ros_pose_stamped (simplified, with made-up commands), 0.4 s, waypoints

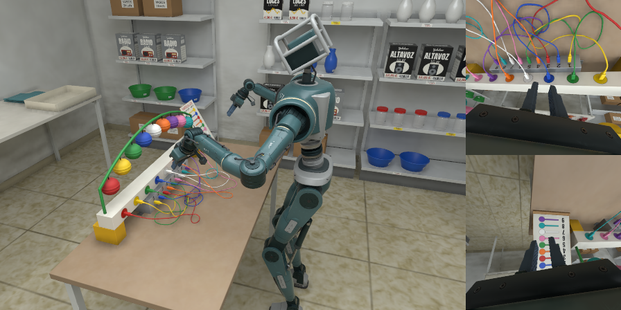R 500 -343 204, 52 21 -82, -38 93 0, 22. L 505 345 211, 54 -21 -82, 36 93 0, 22. Base. Camera -105 1431 890, 28 -84 -46, -95 -31 -1
right_pose: {position: {x: 0.5004, y: -0.3427, z: 0.2035}, orientation: {x: -0.184, y: 0.937, z: 0.057, w: 0.290}}
right_gripper: {position: 0.0220}
left_pose: {position: {x: 0.5053, y: 0.3452, z: 0.2106}, orientation: {x: 0.177, y: 0.936, z: -0.056, w: 0.299}}
left_gripper: {position: 0.0219}
base: {forward: 0.0000, left: 0.0000, turn_left: 0.000}

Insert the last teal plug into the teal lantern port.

finished: true
